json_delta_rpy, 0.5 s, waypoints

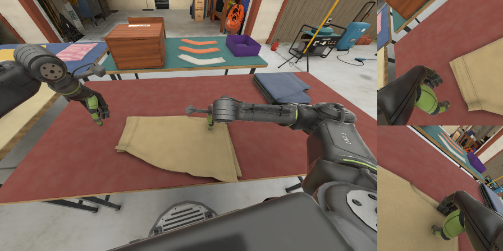R 445 -209 799, 5 -1 -100, 93 -35 5, 36, tips 14 20 124, 21 70 126, 4 70 125, -13 71 122, -27 73 109. L 491 218 895, -34 -1 -94, -94 -1 34, 46, tips 15 -16 125, 21 -77 125, 4 -77 125, -12 -77 122, -28 -79 109. Base. Head -14 50. Camera 96 -18 1243, 62 -16 -77, -24 -97 0

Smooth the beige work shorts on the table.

{"right": {"position": {"x": -6.2, "y": 1.6, "z": -2.2}, "rotation": {"roll": -0.2, "pitch": -0.1, "yaw": -0.1}, "grip": 0.19, "thumb": {"thumb_x": 0.8, "thumb_y": 8.2, "thumb_z": 0.0}, "index": {"index_x": 0.0, "index_y": -11.4, "index_z": 0.1}, "middle": {"middle_x": 0.0, "middle_y": -9.8, "middle_z": 0.1}, "ring": {"ring_x": 0.0, "ring_y": -9.9, "ring_z": 0.0}, "little": {"little_x": -0.1, "little_y": -9.9, "little_z": 0.0}}, "left": {"position": {"x": 0.3, "y": -0.2, "z": -0.1}, "rotation": {"roll": 0.0, "pitch": -0.1, "yaw": 0.0}, "thumb": {"thumb_x": -0.1, "thumb_y": 0.6, "thumb_z": -0.3}, "index": {"index_x": 0.0, "index_y": 0.1, "index_z": 0.0}, "middle": {"middle_x": 0.0, "middle_y": 0.2, "middle_z": -0.1}, "ring": {"ring_x": 0.0, "ring_y": -0.1, "ring_z": 0.0}, "little": {"little_x": 0.2, "little_y": 0.4, "little_z": 0.7}}, "base": {"forward": -0.1, "left": 0.0, "turn_left": 0.0}}
